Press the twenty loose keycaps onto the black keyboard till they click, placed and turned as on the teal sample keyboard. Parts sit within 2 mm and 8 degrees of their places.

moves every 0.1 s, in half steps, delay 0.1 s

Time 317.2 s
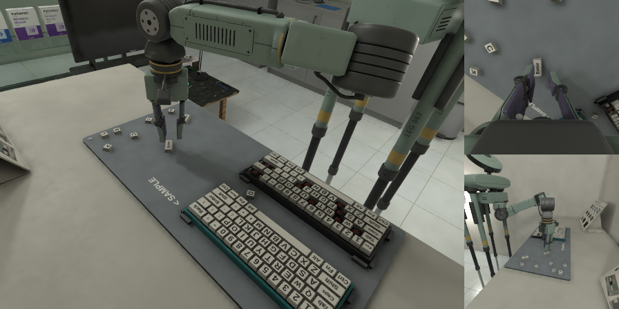C538 R470592388501600500600499509026e552530349

hold
hold
hold
hold
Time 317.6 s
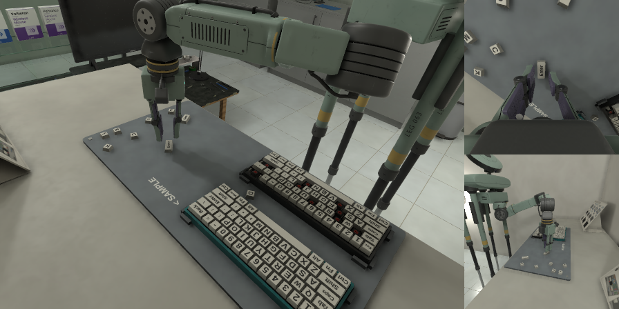C538 R470592388500600500600500509026e551530349

R498514499
R499530497
R501534498
R501526498
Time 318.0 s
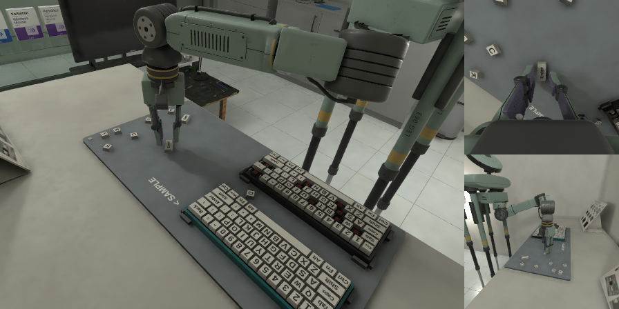C538 R470597388500600500600500509026e551533348

R500516500
R499508502
hold
R500500500
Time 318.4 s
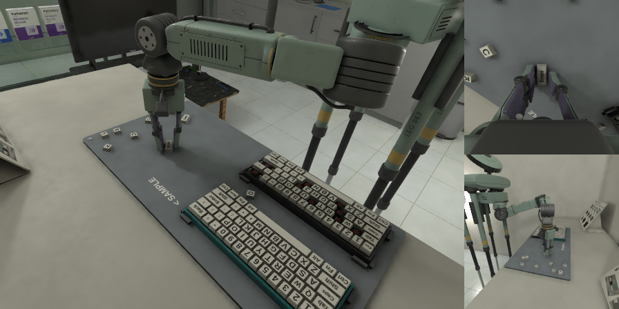C538 R470599388500600500600500509026e551534348

R501500498500500500487
hold
R500500500
hold
hold
